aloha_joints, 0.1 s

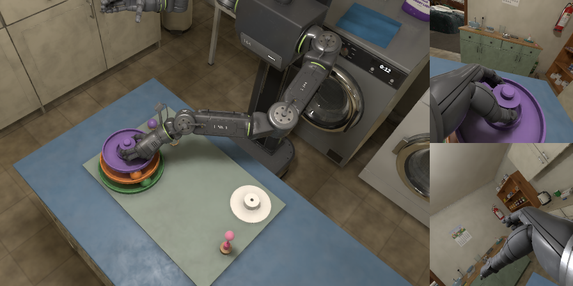R joints 125 52 -104 123 18 -81 171, 579 -190 470, 92 40 0, 39 -90 21, 81, tips 13 -10 103, 18 89 104, 3 90 105, -11 90 102, -24 88 86. L joints 75 15 -78 66 38 -36 107, 726 -42 131, 29 -75 -59, -93 -36 0, 46, tips 13 -8 105, 20 -66 106, 4 -67 105, -8 -36 47, -18 -35 43. Torso joints 666. Base. Camera 1065 539 1076, -47 -34 -81, -68 73 8
[1.301, 0.266, -1.359, 1.143, 0.657, -0.627, 1.868, 0.57, 0.013, -0.008, 0.105, 0.020, -0.066, 0.106, 0.004, -0.067, 0.105, -0.008, -0.036, 0.047, -0.018, -0.035, 0.043, 2.189, 0.913, -1.812, 2.149, 0.318, -1.417, 2.980, 1.00, 0.013, -0.010, 0.103, 0.018, 0.089, 0.104, 0.003, 0.090, 0.105, -0.011, 0.090, 0.102, -0.024, 0.088, 0.086, 0.666, 0.000, 0.000, 0.000]

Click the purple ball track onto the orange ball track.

[1.301, 0.266, -1.359, 1.141, 0.662, -0.626, 1.865, 0.61, 0.014, -0.007, 0.105, 0.020, -0.070, 0.105, 0.004, -0.070, 0.105, -0.008, -0.036, 0.047, -0.018, -0.035, 0.042, 2.188, 0.912, -1.812, 2.148, 0.317, -1.416, 2.980, 1.00, 0.013, -0.010, 0.103, 0.018, 0.089, 0.104, 0.003, 0.090, 0.105, -0.011, 0.090, 0.102, -0.024, 0.088, 0.086, 0.666, 0.000, 0.000, 0.000]
